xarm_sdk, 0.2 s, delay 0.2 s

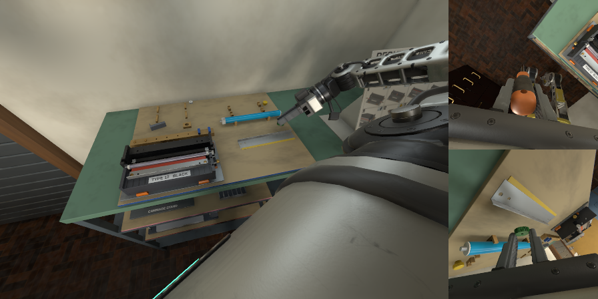R 307 -466 65, 37 59 -71, -57 75 33, 21. L 336 249 288, 0 0 -100, 1 -100 0, 33. Base. Head -38 51. Camera 100 -46 419, 50 -38 -78, -61 -79 0
right.set_servo_cartesian([307.5, -465.9, 65.0, 155.2, 38.4, -158.8])
right.set_gripper_position(162)
left.set_servo_cartesian([335.9, 249.4, 288.0, -179.8, 0.2, 0.3])
left.set_gripper_position(254)
base.move(0.0, 0.0, 0.0)
head.move(-37.6, 51.2)

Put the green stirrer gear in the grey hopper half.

right.set_servo_cartesian([303.2, -408.9, 77.3, 137.7, 15.2, -192.1])
right.set_gripper_position(4)
left.set_servo_cartesian([336.0, 249.4, 288.3, -179.8, 0.2, 0.3])
left.set_gripper_position(2)
base.move(0.2, 0.2, 0.0)
